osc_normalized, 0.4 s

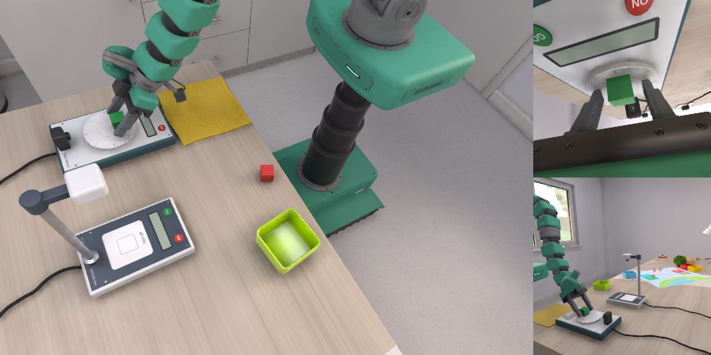R 684 -69 61, 64 -3 -77, 5 100 0, 57. Camera 691 509 685, -33 -41 -85, -87 48 11

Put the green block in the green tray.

[0.004, 0.000, 0.000, -0.002, -0.010, 0.000, 0.54]
